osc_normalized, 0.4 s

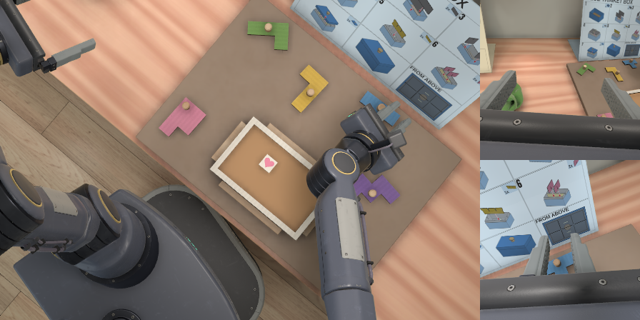R 632 31 156, 80 4 -60, -3 -99 -11, 27. L 256 483 286, 92 -9 -39, -5 -99 10, 110. Camera 304 83 1384, 4 4 -100, 81 -58 1

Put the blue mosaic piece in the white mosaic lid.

[0.058, 0.100, -0.281, -0.053, 0.118, -0.568, 0.52, 0.000, 0.003, -0.001, 0.000, 0.000, 0.000, -1.00]
